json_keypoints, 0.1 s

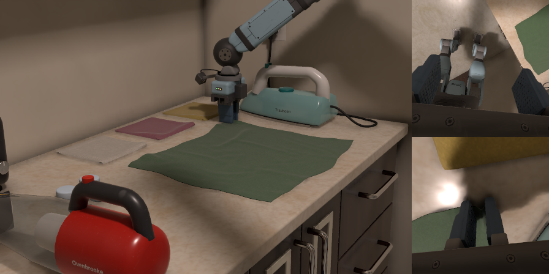R 473 -825 13, 0 0 -100, -69 -72 0, 16. L 584 -84 488, 0 0 -100, 0 -100 0, 94. Camera 830 697 440, -18 -94 -29, -98 20 -2
{"right": {"points": [473.3, -825.5, 133.4, 485.7, -812.0, 13.5, 460.9, -837.9, 13.4]}, "left": {"points": [583.5, -83.5, 608.4, 583.5, -140.6, 488.5, 583.5, -26.6, 488.4]}}

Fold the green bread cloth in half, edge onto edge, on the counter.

{"right": {"points": [476.7, -821.7, 132.4, 486.5, -811.3, 12.5, 467.2, -831.4, 12.4]}, "left": {"points": [583.7, -84.0, 608.3, 583.8, -141.0, 488.3, 583.8, -27.0, 488.3]}}
